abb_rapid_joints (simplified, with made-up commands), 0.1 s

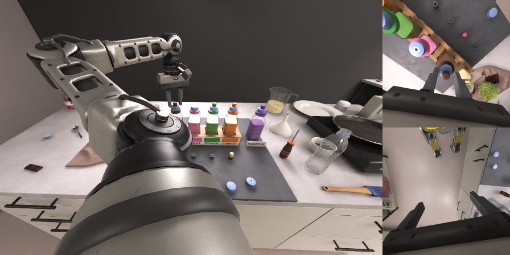R joints 137 26 -96 97 -47 100 -108, 340 -71 380, 0 0 -100, 0 100 0, 110. L joints 70 130 -67 104 -76 94 -102, 142 591 210, 0 0 -100, -98 -18 0, 36. Torso joints 474. Base. Head 74 37. Camera 64 84 462, 22 77 -60, 96 -28 0
T_ROB_R: MoveAbsJ [136.5,26.2,-95.7,97.0,-46.7,99.7,-107.5], v10, fine, tool0;
T_ROB_R: g_MoveTo 110.0;
T_ROB_L: MoveAbsJ [70.1,130.2,-67.4,104.3,-75.9,93.9,-102.5], v10, fine, tool0;
T_ROB_L: g_MoveTo 36.3;
Set_torso [474.4];
Set_base [0.0,0.0,0.0];
Set_head [73.8,36.8];

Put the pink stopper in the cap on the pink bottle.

T_ROB_L: MoveAbsJ [69.7,130.1,-66.4,103.9,-75.5,94.6,-102.1], v40, fine, tool0;
Set_base [0.1,0.0,0.0];
Set_head [73.6,36.8];
